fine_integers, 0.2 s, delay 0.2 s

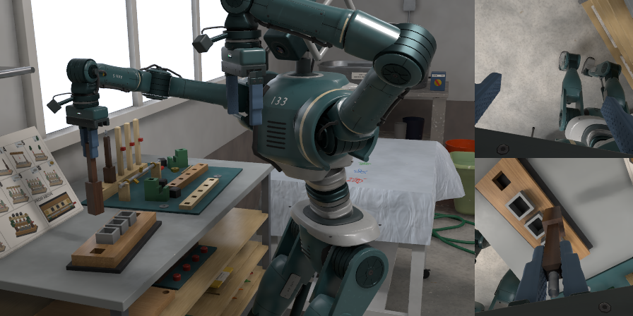R 545 -175 258, 0 -1 -100, 56 -83 1, 15. L 300 297 419, 0 0 -100, 0 -100 0, 110. Base. Camera 661 1271 613, -32 -91 -26, -94 34 -2
54502,-17463,25761,29956,9211,-111,1527,29957,29710,41923,-31406,2,12,11000,0,0,0

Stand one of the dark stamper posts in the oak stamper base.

55709,-7629,25375,28080,14088,-120,714,29934,29742,41902,-31414,3,5,11000,-11,-16,0
